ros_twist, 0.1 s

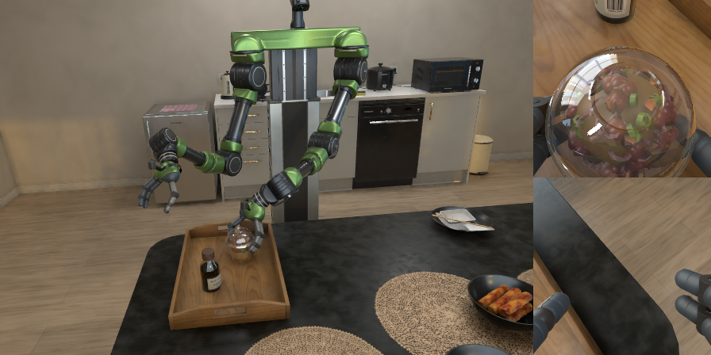R 578 -570 190, 53 -37 -77, -57 -82 1, 84, tips 0 -51 145, 12 50 147, -12 50 147. L 645 -302 61, 52 -41 -75, -62 -78 0, 74, tips 0 45 146, 12 -47 147, -12 -44 147. Camera 1724 -300 703, -93 8 -36, 10 99 -4

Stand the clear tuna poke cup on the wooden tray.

right_twist: {linear: {x: 0.000, y: 0.000, z: 0.000}, angular: {x: 0.00, y: 0.00, z: 0.00}}
right_gripper: {position: 0.085}
right_thumb: {thumb_x: 0.000, thumb_y: 0.000, thumb_z: 0.000}
right_index: {index_x: 0.000, index_y: 0.000, index_z: 0.000}
right_middle: {middle_x: 0.000, middle_y: 0.000, middle_z: 0.000}
left_twist: {linear: {x: -0.029, y: 0.021, z: 0.015}, angular: {x: 0.00, y: 0.00, z: 0.00}}
left_gripper: {position: 0.091}
left_thumb: {thumb_x: 0.000, thumb_y: 0.072, thumb_z: -0.001}
left_index: {index_x: 0.000, index_y: -0.068, index_z: -0.001}
left_middle: {middle_x: 0.000, middle_y: -0.069, middle_z: -0.001}
